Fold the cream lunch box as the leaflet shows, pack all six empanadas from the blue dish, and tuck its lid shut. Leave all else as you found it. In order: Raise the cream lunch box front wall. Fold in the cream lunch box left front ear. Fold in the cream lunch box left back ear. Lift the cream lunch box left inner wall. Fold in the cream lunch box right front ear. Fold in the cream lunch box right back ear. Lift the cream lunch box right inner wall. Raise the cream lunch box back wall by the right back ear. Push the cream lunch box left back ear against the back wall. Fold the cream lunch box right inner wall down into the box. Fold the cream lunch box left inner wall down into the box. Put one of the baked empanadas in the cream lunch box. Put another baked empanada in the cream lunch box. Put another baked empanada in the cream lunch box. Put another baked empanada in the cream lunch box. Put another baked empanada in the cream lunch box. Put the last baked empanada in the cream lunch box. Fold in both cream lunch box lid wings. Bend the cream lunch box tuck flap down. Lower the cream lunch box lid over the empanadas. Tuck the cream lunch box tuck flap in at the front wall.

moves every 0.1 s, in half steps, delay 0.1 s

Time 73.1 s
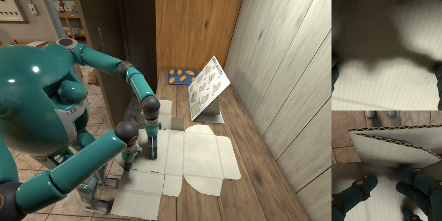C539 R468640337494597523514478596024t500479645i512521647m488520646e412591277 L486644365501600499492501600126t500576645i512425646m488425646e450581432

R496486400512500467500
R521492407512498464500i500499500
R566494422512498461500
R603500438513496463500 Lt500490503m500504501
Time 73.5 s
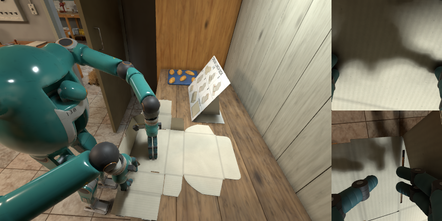C539 R473636317519593531506467594024t500479645i512521647m488520646e396589265 L486644365501600499492501600126t500576645i512426646m488425647e450581432

R622504453516496466500 Li500503501
R626512465520494470500 Li500503502
R611522476521492475500 Lm500504502
R568526490514494485500
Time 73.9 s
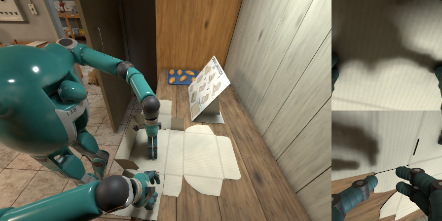C539 R501638306539580546491453588024t500479645i512520647m488520646e404595273 L486644365501600499492501600126t500576645i512425646m488425646e450581432

R525526499 Lt500489504m500505502
R506524503
R501526501
R501518501
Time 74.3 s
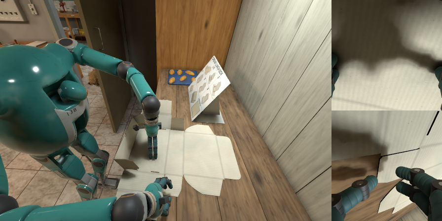C539 R504642306541578548489452587024t500479645i512520647m488520646e406598276 L486644365501600499492502600126t500576645i512425647m488425646e450581432

Li500504501m500505502
hold
R503506500 Lt500488505
hold
R506504508t500498501 Li500504502
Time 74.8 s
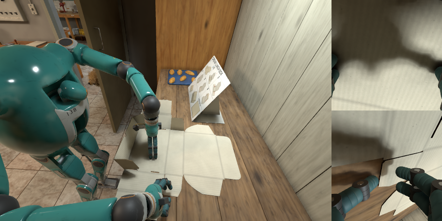C539 R504643306541578548489452587023t500480645i512520647m488520646e405598276 L486644365501600499492501600126t500576645i512426646m488425646e450581432

R510504515
R510504518501498501500
R506504517
R503506517501500501500t500498501 Lt500488504m500506502
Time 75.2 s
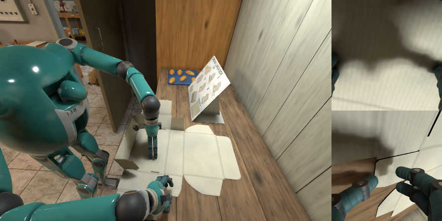C539 R505643310541578548489452587024t500480645i512520647m488520646e407598277 L486644365501600499492501600126t500576646i512426647m488425646e450581431

R503506514
Li500505502
R505506510 Lm500506503
R505502510
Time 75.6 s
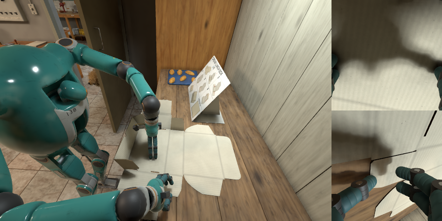C539 R505643310541578548490452587026t500477646i512520647m488520646e407598277 L486644365501600499492501600126t500575646i512426647m488426647e450581432

R503494508t500501500
R505486510
R506478508t500504499
R506472511t500506498 Lt500487504m500506502
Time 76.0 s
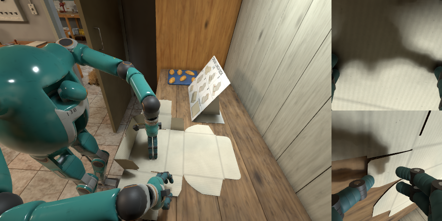C539 R505640311540578548490452587029t500474647i512520647m488520646e407597277 L486644365501600499492501600126t500575645i512426647m488426647e450581432

R506470514t500507498
R506468520t500508498
R505468524t500508498 Li500505501
R505470530t500509498
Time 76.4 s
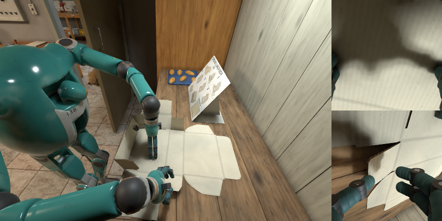C539 R505631314541578548489452587027t500476646i512520647m488520646e408594276 L486644365501600499492501600126t500576645i512426646m488426647e450581432

R505476527t500509498
R503492497t500508498
R498508465503498503500t500506498
R499522452507498501500t500501500
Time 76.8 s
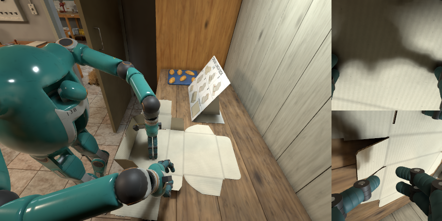C539 R505629312540578548489452587019t500484644i512520647m488520646e409593275 L486644365501600499492501600126t500575645i512426646m488425646e450581432

R500536462511496500500t500496501 Li500505502m500507502
R504560476513494498500
R507570487513494498500t500496501
R506548511510496498500e506518517 Li500505503
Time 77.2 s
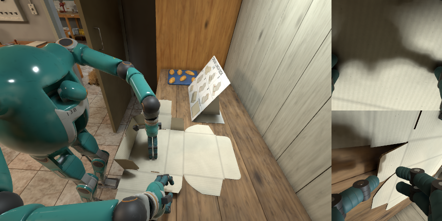C539 R505640307539573557485444581023t500480645i512520647m488520646e408598278 L486644365501600499492501600126t500575645i512426646m488425646e450581432

R508514532506498500500e506506508 Lm500507503
R507490537503498500500
R505478535 Lm500507503
R507458534499502501500 Lt500487505
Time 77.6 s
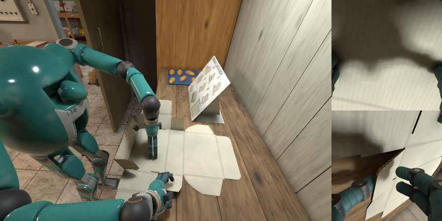C539 R506638315538571559484442580025t500478645i512520647m488520646e409599279 L486644365501600499492501600126t500575645i512426647m488426646e450581432

R508450538493504502500 L500526500
R509456549490504502500
R510468559490504502500t500501500
R512482566490504502500t500502500 Lt500486504
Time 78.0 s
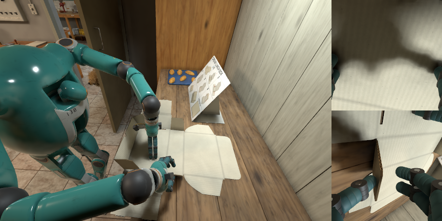C539 R508629327540575553487448584025t500478646i512520647m488520646e412595279 L486644365501600499492501600126t500575646i512426647m488426647e450581432

R512496569489506503500
R510512568487506502500
R510522562487504502500 Li500505501
R509532552489504503500t500502499
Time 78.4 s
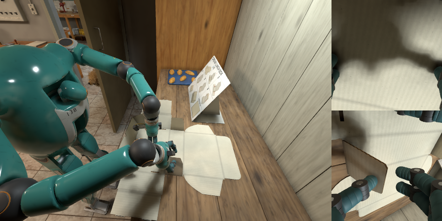C539 R509631339540580545491455589024t500479646i512520647m488520646e418594285 L486644365501600499492501600126t500575645i512426647m488426646e450581432

R508536541490504502500
R505540530492504500500
R506538520494504500500 Li500505502
R505526510497502500500
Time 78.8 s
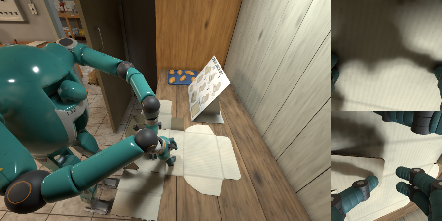C539 R510639347541583538494461592023t500480645i512520647m488520646e421597291 L486644365501600499492501600126t500575645i512426646m488426646e450581432

R503506497
R499468475t500499500 Lm500508503
R499438452
R497432434500500503500
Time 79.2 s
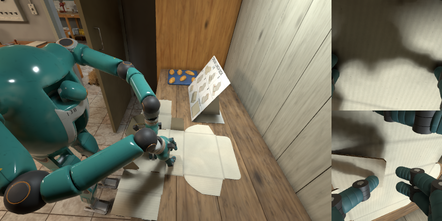C539 R510632342542583538494461592023t500480645i512520647m488520646e420594287 L486644365501600499492501600126t500575645i512426646m488426646e450581432

R492442421502504507500
R480454413508516527500 Lt500487505
R465462409515528545500e494454472
R447470414518532550500 Li500505503
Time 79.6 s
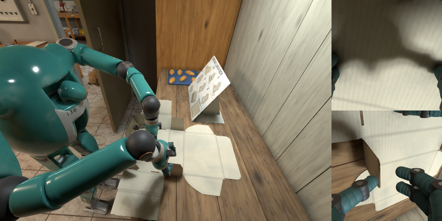C539 R502619321528588539517455588024t500479645i512520647m488520646e417585280 L486644365501600499492501600126t500575646i512426646m488426647e450581432

R430484417517536546500
R413500423514540526500
R398510431509544505500 Lt500487504
R388518441506546497500
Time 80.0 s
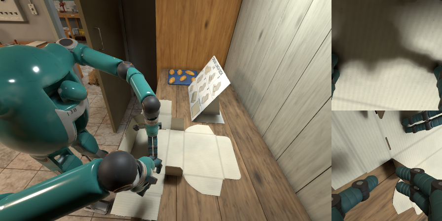C539 R484619307525588540547452574024t500479645i512520647m488520646e399583265 L486644365501600499492501600126t500575646i512426647m488426647e450581432

R385522452507546496500
R392532469507544496500 Lt500488504i500506501
R403544483506544497500e375448467
R422574495506540497500
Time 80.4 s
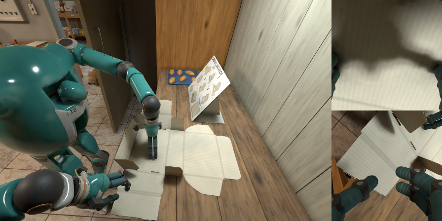C539 R460625299542585532567447552024t500479645i512520647m488520646e367576253 L486644365501600499492501600126t500575645i512426647m488426647e450581432

R438598502506536497500
R463572504504522498500 Li500505502
R489526500
R501506499
